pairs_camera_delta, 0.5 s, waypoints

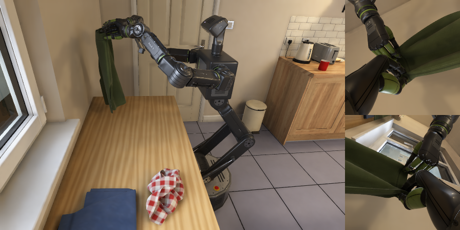R -374 -459 1221, -95 29 -12, 23 39 -89, 0, tips 17 46 121, 16 63 126, 3 59 125, -13 54 121, -27 56 109. L -351 -404 1126, -97 24 -1, 17 62 -76, 0, tips 21 -48 120, 24 -62 127, 4 -55 124, -13 -51 122, -27 -53 110. Base. Camera 1574, 5 -86 -51

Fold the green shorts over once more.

R: position x=-10 y=+0 z=-2 rotation rx=-0.1 ry=-0.1 rz=+0.2 thumb thumb_x=+3 thumb_y=+29 thumb_z=-17 index index_x=+4 index_y=-25 index_z=-10 middle middle_x=+2 middle_y=-10 middle_z=-5 ring ring_x=+0 ring_y=+0 ring_z=+0 little little_x=+0 little_y=+0 little_z=+0 | L: position x=-10 y=+0 z=-3 rotation rx=+0.0 ry=-0.4 rz=-0.3 thumb thumb_x=-1 thumb_y=-27 thumb_z=-17 index index_x=-5 index_y=+27 index_z=-12 middle middle_x=+1 middle_y=+9 middle_z=-5 ring ring_x=+0 ring_y=+0 ring_z=+0 little little_x=+0 little_y=+0 little_z=+0 | base forward=-12 left=+1 turn_left=+0.0
